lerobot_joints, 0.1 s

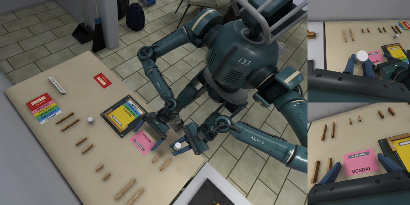R joints 64 16 -88 98 18 -77 -100, 537 21 24, 74 11 -67, 15 -99 0, 110. L joints 107 53 -116 128 42 -55 -101, 497 152 145, 71 -20 -67, -27 -96 0, 22. Torso joints 337. Base. Camera 757 221 797, -41 -37 -84, -80 58 13
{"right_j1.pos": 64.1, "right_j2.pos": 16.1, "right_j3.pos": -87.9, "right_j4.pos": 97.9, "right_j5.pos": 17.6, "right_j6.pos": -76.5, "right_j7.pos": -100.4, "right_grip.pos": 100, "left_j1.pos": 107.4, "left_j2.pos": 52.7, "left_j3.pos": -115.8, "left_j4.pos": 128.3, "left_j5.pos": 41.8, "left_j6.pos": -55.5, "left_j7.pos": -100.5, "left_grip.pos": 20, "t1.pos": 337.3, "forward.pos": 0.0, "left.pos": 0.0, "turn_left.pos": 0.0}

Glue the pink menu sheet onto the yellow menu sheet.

{"right_j1.pos": 63.4, "right_j2.pos": 16.0, "right_j3.pos": -88.3, "right_j4.pos": 97.2, "right_j5.pos": 16.7, "right_j6.pos": -75.7, "right_j7.pos": -100.0, "right_grip.pos": 100, "left_j1.pos": 107.4, "left_j2.pos": 52.7, "left_j3.pos": -115.8, "left_j4.pos": 128.3, "left_j5.pos": 41.8, "left_j6.pos": -55.4, "left_j7.pos": -100.5, "left_grip.pos": 0, "t1.pos": 337.4, "forward.pos": 0.1, "left.pos": -0.1, "turn_left.pos": 0.0}
